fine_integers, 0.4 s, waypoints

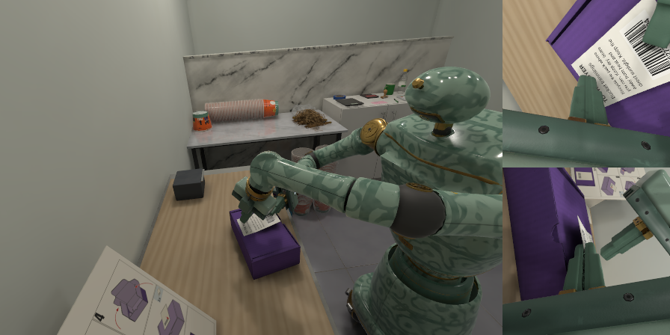R 602 -92 93, 75 65 -16, 19 1 98, 0. L 689 -79 106, 27 -33 -91, -59 69 -42, 0. Base. Camera 774 467 567, -18 -86 -47, -97 24 -6
60208,-9203,9263,9781,18448,16590,27,68944,-7878,10638,-10135,27584,-6152,0,0,0,0

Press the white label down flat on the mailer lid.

60143,-9224,9243,9782,18450,16577,1314,68941,-7772,8421,-10135,27577,-6167,13,-11,10,-4
